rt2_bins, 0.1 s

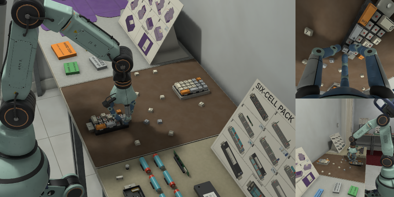R 332 -88 41, 0 -1 -100, 2 100 -1, 25, tips 0 -20 146, 18 11 147, -17 10 147. Base. Camera -119 -1418 1199, 30 74 -61, 93 -37 1

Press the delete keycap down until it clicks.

0 128 128 130 128 128 128 229 128 128 128 128 128 128 128 128 128 128 128 128
